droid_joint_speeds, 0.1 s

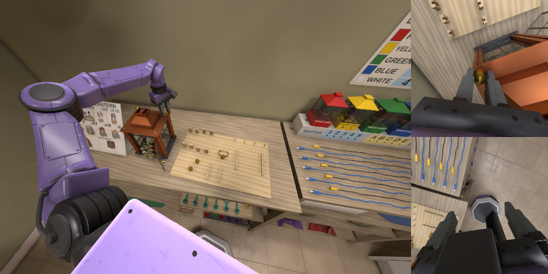R joints 167 17 -22 85 17 -91 48, 462 -479 400, 0 0 -100, -71 -71 0, 94. L joints 130 61 39 79 83 96 -128, 537 473 225, 0 0 -100, -96 29 0, 24. Torso joints 842. Base. Head 26 50. Camera 119 34 693, 58 28 -77, 44 -90 0

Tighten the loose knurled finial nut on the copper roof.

[-0.02, 0.01, 0.00, -0.02, 0.00, 0.00, -0.01, 0.00, 0.02, -0.03, -0.05, 0.00, 0.04, -0.02, -1.87, 1.00, 0.000, 0.000, 0.000, 0.00, 0.00, 0.00]
